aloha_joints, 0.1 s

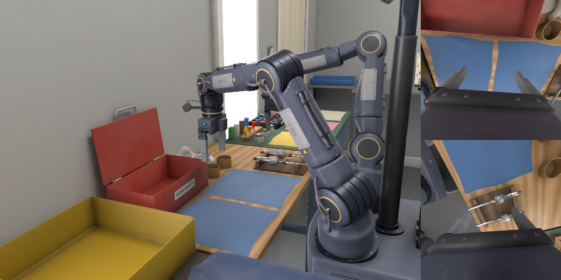R joints -10 3 -9 102 -20 76 -71, 380 -282 172, -1 0 -100, 97 -22 -1, 93. L joints -29 35 -3 75 -17 80 31, 494 52 169, 0 0 -100, 0 -100 0, 110. Torso joints 422. Camera -61 1112 560, 45 -85 -28, -89 -46 -4
[-0.504, 0.604, -0.048, 1.307, -0.290, 1.400, 0.537, 1.00, -0.172, 0.056, -0.152, 1.781, -0.352, 1.331, -1.235, 0.85, 0.422]

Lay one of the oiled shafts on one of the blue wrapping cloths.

[-0.504, 0.604, -0.048, 1.307, -0.290, 1.400, 0.537, 1.00, -0.159, 0.066, -0.150, 1.792, -0.354, 1.301, -1.399, 0.81, 0.422]
